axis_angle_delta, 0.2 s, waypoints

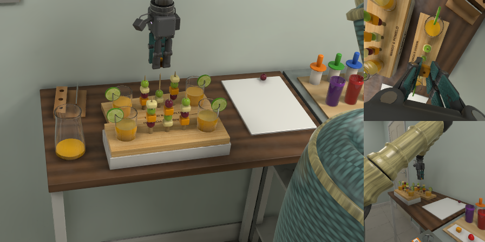R 772 -20 182, 0 0 -100, 96 -29 0, 21. Base. Camera -300 770 955, 62 -51 -59, -60 -80 7

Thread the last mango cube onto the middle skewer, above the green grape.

position: -0.2 -0.3 -0.8; rotation: -0.09 -0.33 0.94 0.1; gripper: 1.5
base: 0.0 0.0 0.0
